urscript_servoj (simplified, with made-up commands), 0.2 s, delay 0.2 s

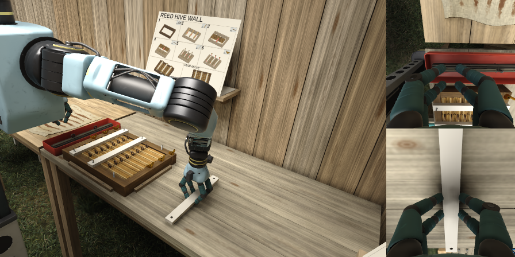R joints 78 72 -120 99 -103 50 -58, 384 -389 25, 0 0 -100, 2 -100 0, 24, tips 19 -19 130, 19 21 131, -19 21 131, -19 -19 130. L joints 67 87 -99 136 -115 70 55, 295 298 125, -1 0 -100, 100 2 -1, 16, tips 19 16 131, 19 -16 131, -19 -16 131, -19 16 131. Torso joints 815. Base. Camera -219 -768 633, 74 50 -44, 59 -81 7
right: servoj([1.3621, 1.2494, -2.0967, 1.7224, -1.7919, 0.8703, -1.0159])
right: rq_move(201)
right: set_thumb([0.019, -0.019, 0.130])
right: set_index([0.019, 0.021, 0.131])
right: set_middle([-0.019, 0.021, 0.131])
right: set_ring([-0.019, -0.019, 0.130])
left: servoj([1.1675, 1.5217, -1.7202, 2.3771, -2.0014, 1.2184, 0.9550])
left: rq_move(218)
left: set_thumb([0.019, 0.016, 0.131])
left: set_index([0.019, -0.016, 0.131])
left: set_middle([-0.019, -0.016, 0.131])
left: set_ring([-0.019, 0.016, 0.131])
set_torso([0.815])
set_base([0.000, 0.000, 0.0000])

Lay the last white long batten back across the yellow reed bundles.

right: servoj([1.4847, 1.3538, -2.0140, 1.9368, -1.7979, 1.0889, -0.9447])
right: rq_move(235)
right: set_thumb([0.019, 0.001, 0.122])
right: set_index([0.019, -0.010, 0.116])
right: set_middle([-0.019, -0.010, 0.116])
right: set_ring([-0.019, 0.011, 0.116])
left: servoj([1.1672, 1.5215, -1.7204, 2.3756, -2.0011, 1.2177, 0.9540])
left: rq_move(217)
left: set_index([0.019, -0.017, 0.131])
set_base([0.000, 0.000, 0.0002])
